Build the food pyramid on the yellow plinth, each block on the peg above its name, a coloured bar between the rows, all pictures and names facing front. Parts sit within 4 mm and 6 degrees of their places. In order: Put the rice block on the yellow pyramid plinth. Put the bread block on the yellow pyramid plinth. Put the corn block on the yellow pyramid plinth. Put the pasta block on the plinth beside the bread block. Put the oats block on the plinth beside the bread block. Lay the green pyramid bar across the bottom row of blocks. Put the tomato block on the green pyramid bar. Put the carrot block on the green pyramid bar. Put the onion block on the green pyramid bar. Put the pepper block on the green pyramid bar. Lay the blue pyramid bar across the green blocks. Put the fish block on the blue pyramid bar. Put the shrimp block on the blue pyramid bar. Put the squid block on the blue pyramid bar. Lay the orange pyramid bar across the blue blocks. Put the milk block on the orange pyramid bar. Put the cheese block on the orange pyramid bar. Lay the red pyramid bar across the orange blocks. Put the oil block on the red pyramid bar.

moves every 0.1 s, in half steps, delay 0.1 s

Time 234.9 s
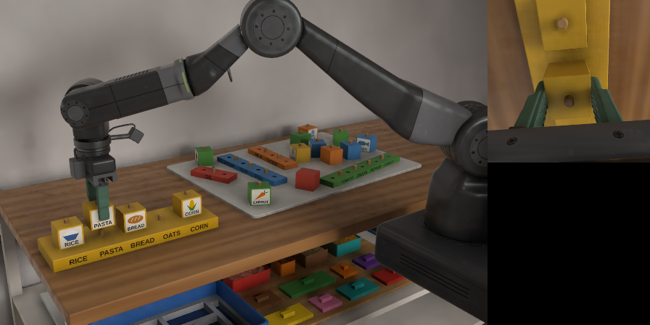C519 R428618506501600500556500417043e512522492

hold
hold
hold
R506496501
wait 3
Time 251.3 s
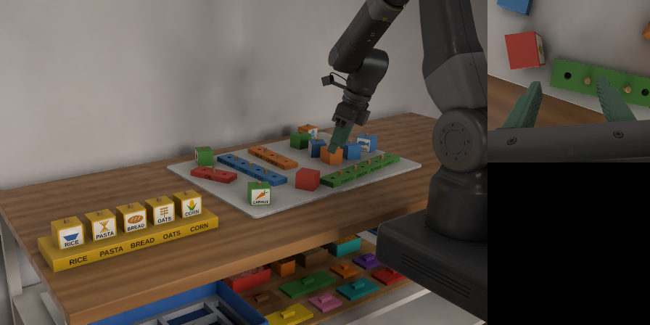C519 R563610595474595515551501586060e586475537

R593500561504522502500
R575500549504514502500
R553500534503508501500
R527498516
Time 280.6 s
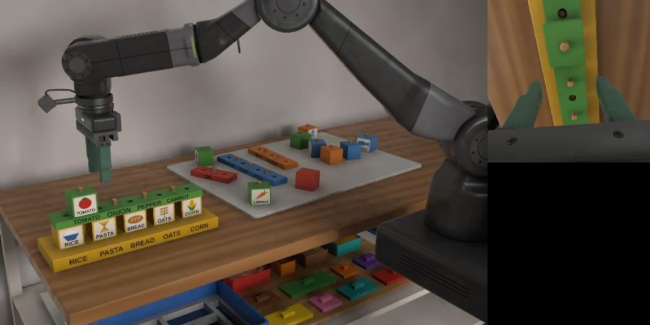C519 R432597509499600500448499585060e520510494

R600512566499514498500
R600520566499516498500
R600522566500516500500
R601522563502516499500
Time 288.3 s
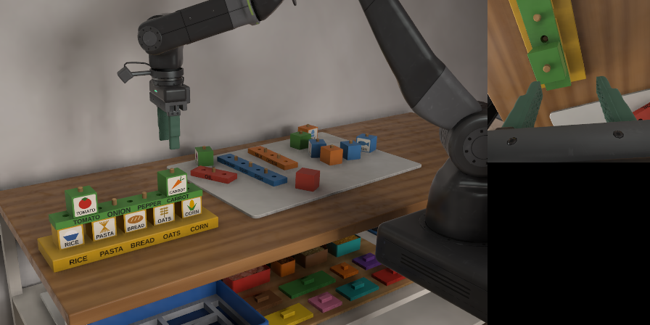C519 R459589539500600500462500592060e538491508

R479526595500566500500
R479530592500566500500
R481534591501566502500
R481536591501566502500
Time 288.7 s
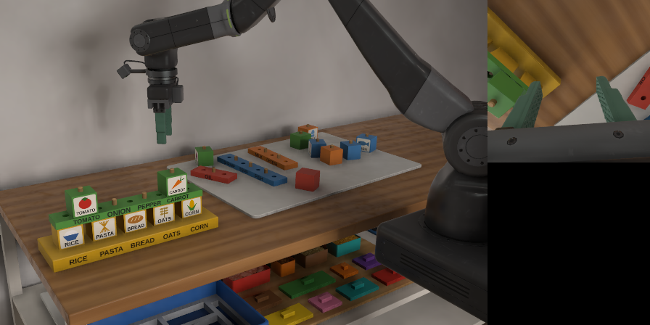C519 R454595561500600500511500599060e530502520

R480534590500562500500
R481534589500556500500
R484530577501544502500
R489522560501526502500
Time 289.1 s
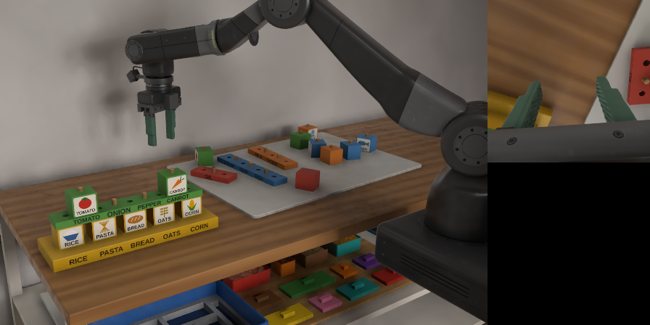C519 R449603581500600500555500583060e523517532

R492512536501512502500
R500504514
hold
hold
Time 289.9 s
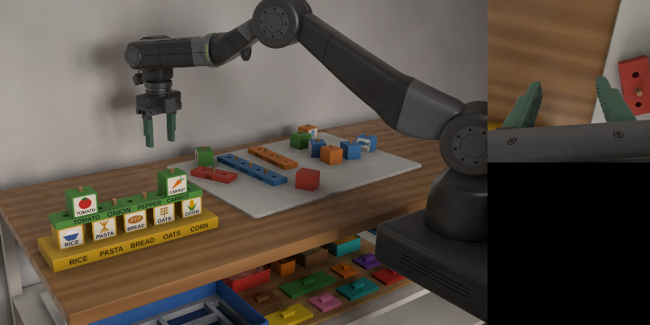C519 R447607591500600500567500575060e520525538

R554512579500532500500
R562514591500542500500
R564516594500546500500
R562516591500546500500
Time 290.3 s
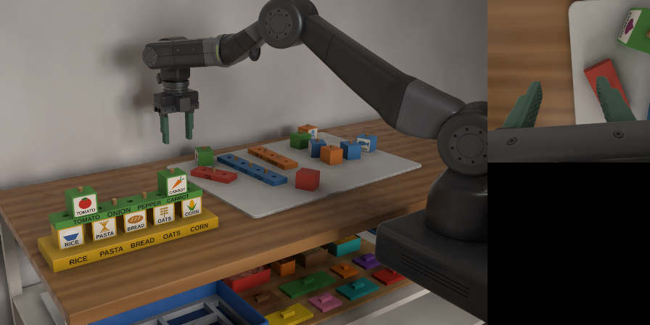C519 R458610607500600500582500557060e524527547

R556518585500540500500
R546520570502530499500
R533522547502516499500
R521516525501506502500
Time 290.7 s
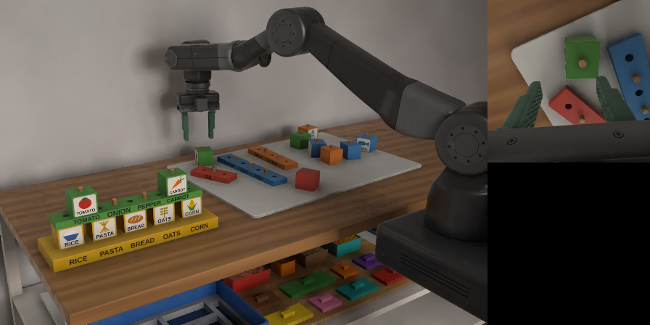C519 R469614626500600500595500530060e529533558

R509506511501502502500
hold
hold
hold
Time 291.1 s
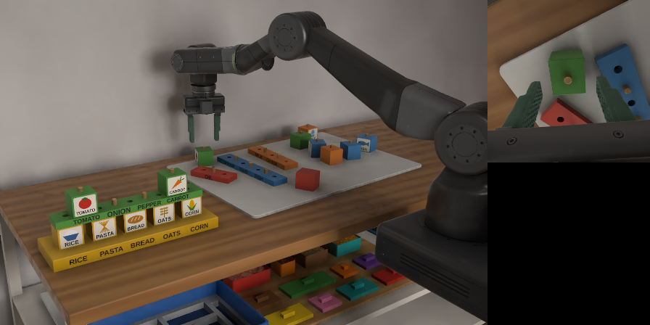C519 R472617629500600500596500527060e530535560

R501514497
R501530497
R503540498
R503542498
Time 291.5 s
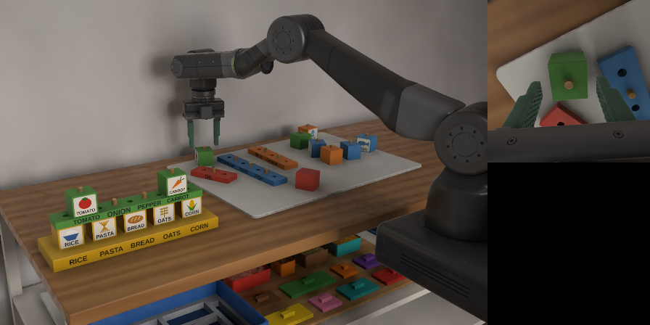C519 R472621629500600500596500528060e529536560

R503536498
R502524499
R502512499
hold
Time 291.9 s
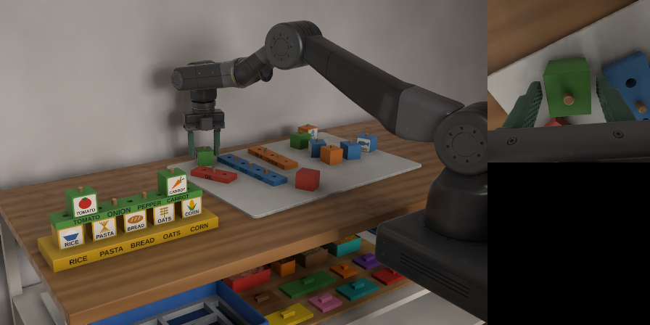C519 R472628629500600500596500528060e528540561

hold
hold
R503496501500502500460
R503498501500502500460
R503498498500500500460
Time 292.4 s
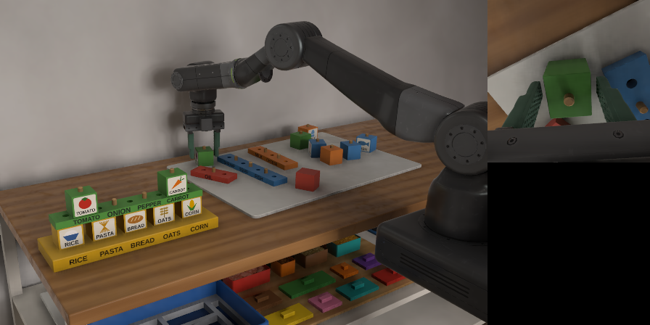C519 R472628629500600500596500527060e528540561

R503498498500500500460
R502498499500500500490
R502498499500500500490
R502486496500498500490
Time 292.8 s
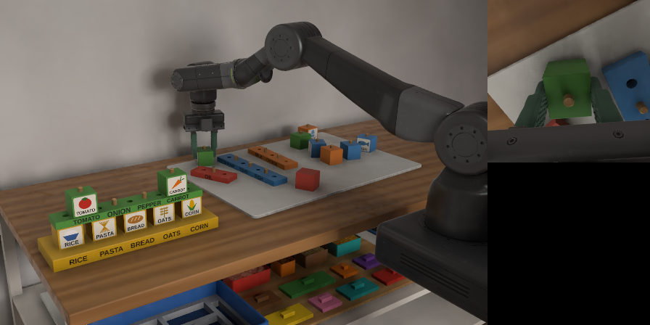C519 R472629629500600500596500527043e528540561

R499470491
R494458473500492500500
R487454447500480500500
R477454422500468500500
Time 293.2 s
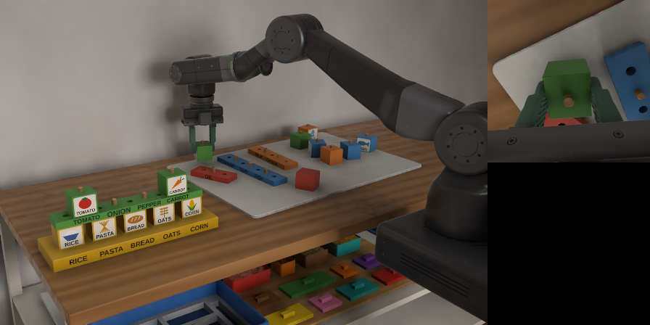C519 R470622625500600500595500532043e528536559

R471460400500458500500
R467468388500450500500
R466472381500446500500
R467476380498444501500
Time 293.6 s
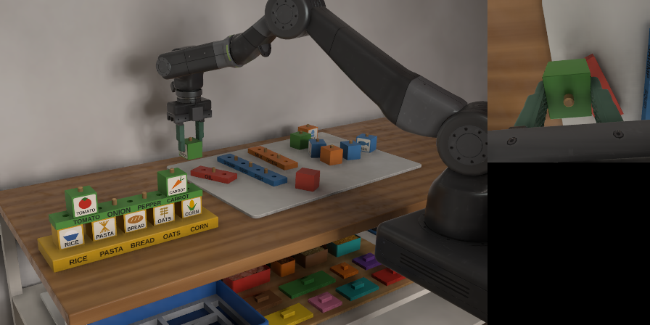C519 R463615603500600501579499562043e527522546

R467478380498440501500
R467478383500440500500
R467478383500440500500
R466478381499438498500
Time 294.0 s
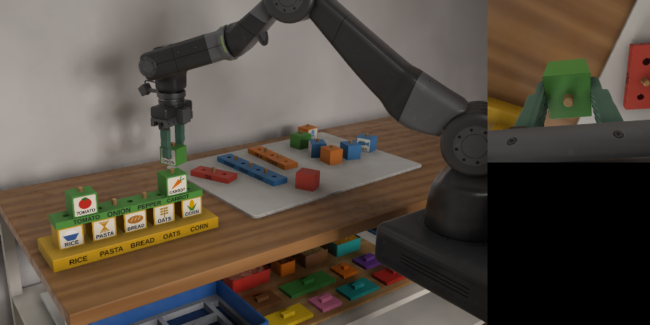C519 R455610576500600501543499590043e526512531

R466478381497438499500
R467478383498440501500
R467480383500440500500
R466480381500442500500
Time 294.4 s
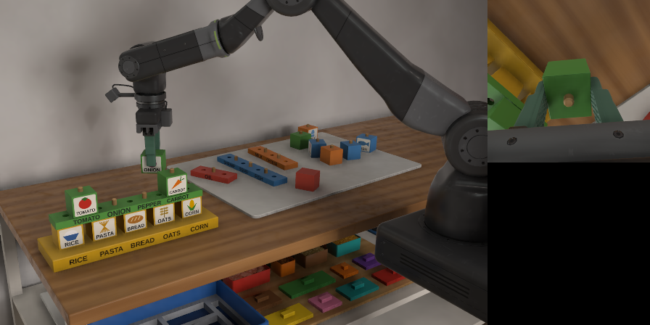C519 R447606550500600500497500600043e524508517

R465480380498444501500
R466480381498448501500
R468486385500454500500
R474494402500466500500
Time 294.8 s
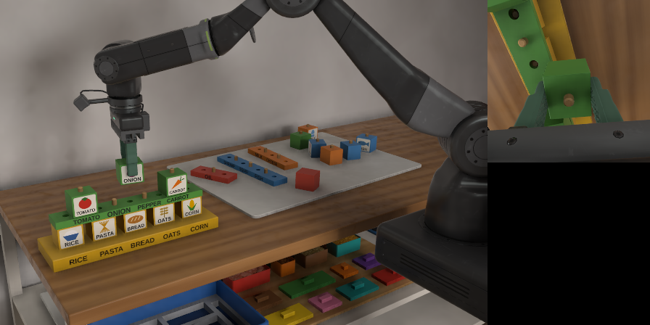C519 R439602524500600500457500590043e522507503

R482504428498480501500
R490508459498490501500
R496504483
hold
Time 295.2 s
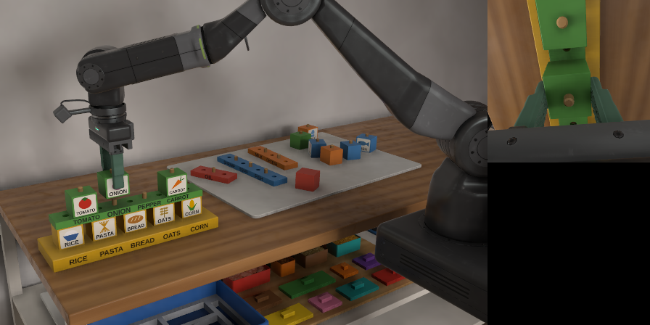C519 R435603510500600500444500583043e520510495

hold
hold
R503504501
R503510501501500502500
R503512501
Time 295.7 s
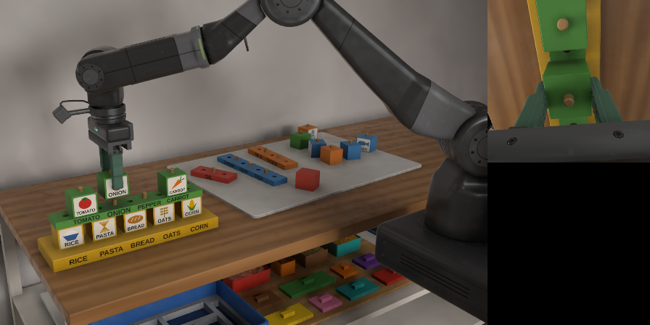C519 R435604510500600500444500583043e519510495

R503512498
R503514498
R504512499
R503510501
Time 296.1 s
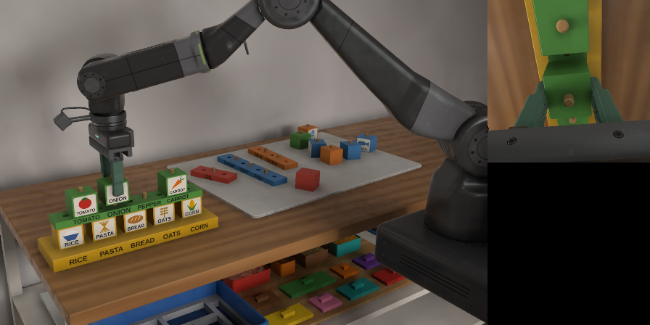C519 R435607510500600500444500583043e519511495

R503508501
hold
hold
hold
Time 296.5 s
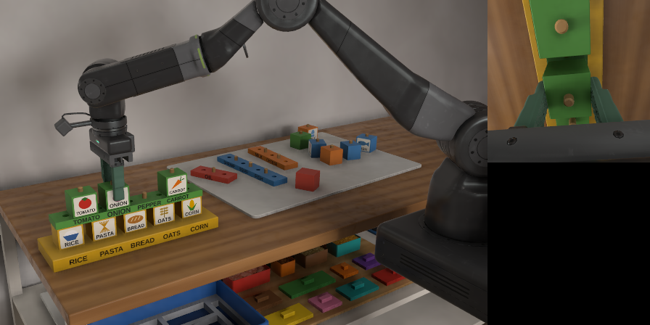C519 R435609510500600500444500583043e518512495

R502498499500500500517
hold
hold
hold
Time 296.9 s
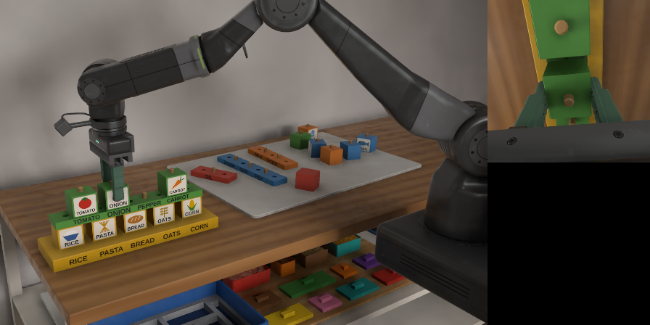C519 R435609510500600500444500583043e518512495

hold
hold
R504482499
R504452499
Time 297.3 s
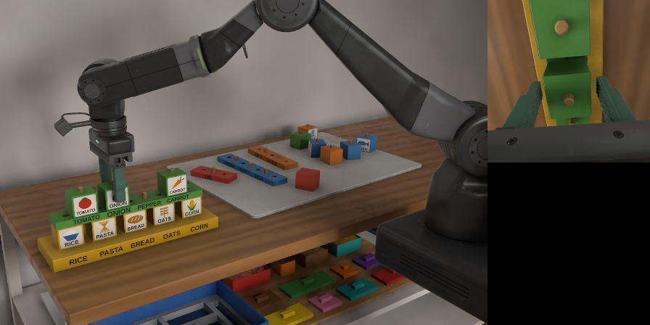C519 R435609510500600500444500583060e518512495

R513424516
R529410541
R548424567
R564458587500498500500
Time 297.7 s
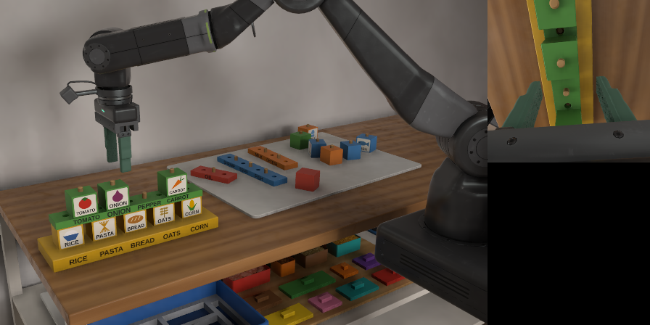C519 R439593516500600500444500583060e523505497

R573490601
R575508604500498500500
R572516603500498500500
R572516603500498500500
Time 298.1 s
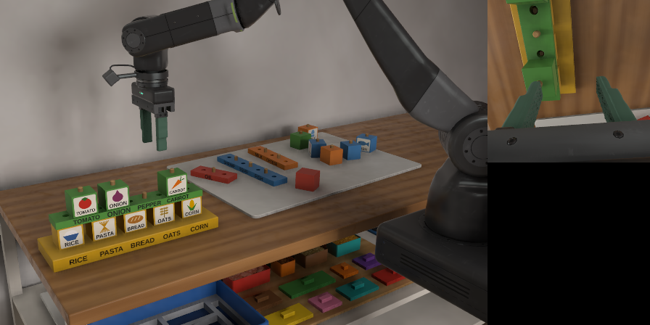C519 R454592538499600500443500582060e533496507

R574514602502498499500
R575514604502496499500
R575516604
R575516604500498500500
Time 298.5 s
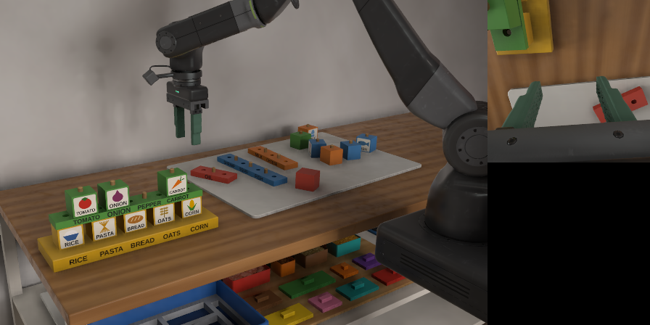C519 R470595562500600500441500581060e539492518

R574514602
R572514603502498499500
R572516603502496499500
R574516602
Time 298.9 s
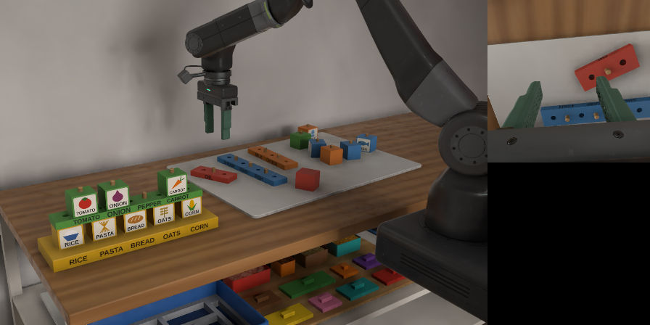C519 R486599585500600500440500580060e544492530

R574516602500498500500
R574516602
R573516605503498501500
R572514603503496501500
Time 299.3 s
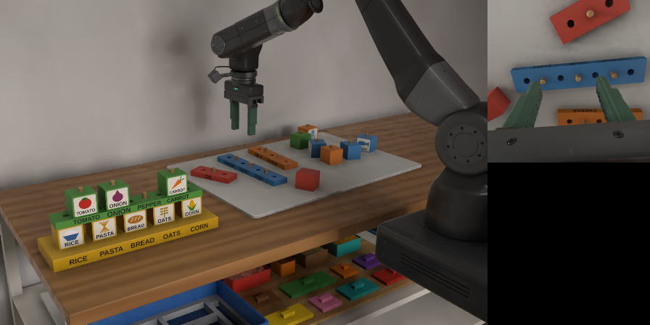C519 R502603608500600499439500579060e549495544

R574514602
R574516602500498500500
R572516603
R572516603502498499500
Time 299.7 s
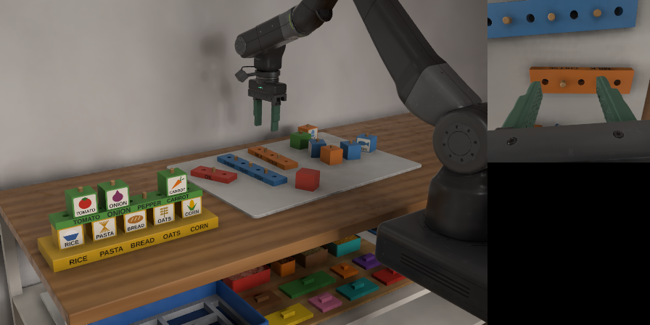C519 R518607631499600499437500577060e555502558

R571516602502498499500
R573518601500498500500
R570518600
R567520595502498499500
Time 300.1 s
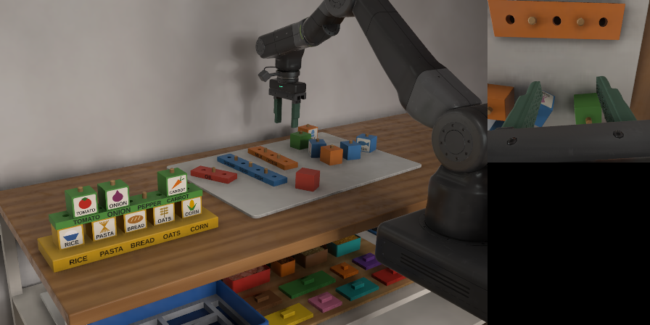C519 R534611654500600499436501576060e561513572

R557522580
R542522556
R524516532
R509506511
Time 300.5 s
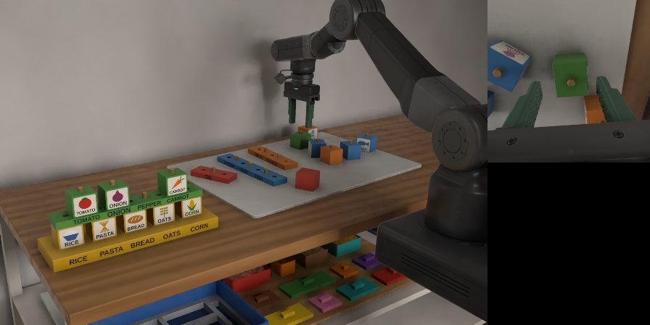C519 R545616670500600499435501576060e566527584

hold
hold
R499498498
R499502498
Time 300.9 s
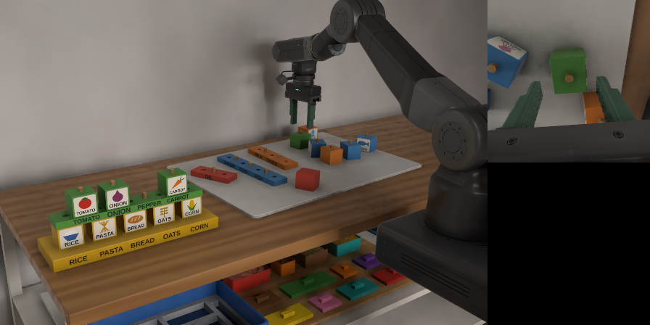C519 R545616671500600500435500576060e566528585

R498514497
R498528497
R498540497
R501544497
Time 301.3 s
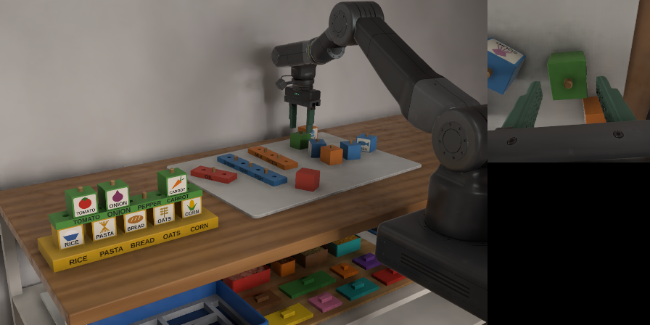C519 R545621671500600500435500576060e566530586

R501536497
R501524497
R501512497
R501502497
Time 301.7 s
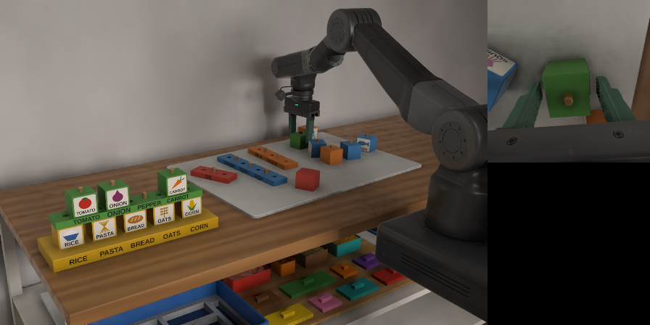C519 R545629671500600500435500576060e565534587

hold
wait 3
R498498497
hold
hold
